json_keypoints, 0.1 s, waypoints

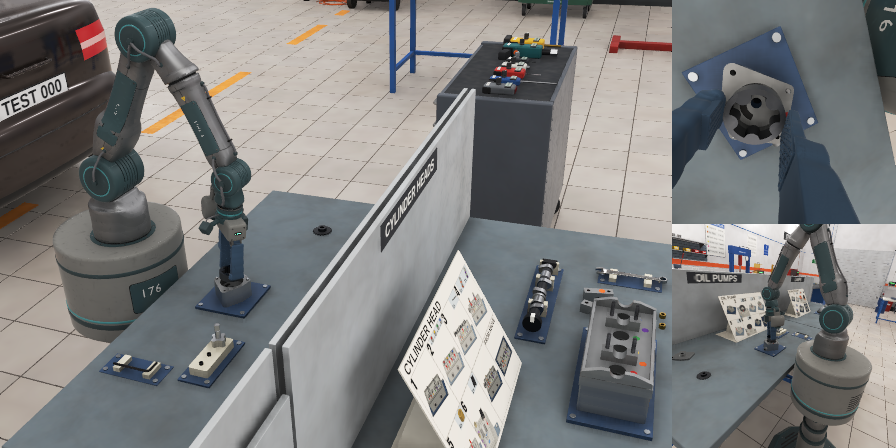R 337 115 89, -14 -7 -99, -95 28 12, 56. Base. Camera 1767 -833 1076, -65 60 -46, 70 72 -4
{"arm": {"points": [353.7, 124.2, 207.9, 372.9, 104.5, 85.0, 300.3, 126.1, 93.9]}, "base": [0.0, 0.0, 0.000]}

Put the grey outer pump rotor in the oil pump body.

{"arm": {"points": [353.4, 124.5, 204.0, 368.4, 105.9, 81.7, 304.8, 124.8, 89.3]}, "base": [0.9, 0.0, 0.000]}
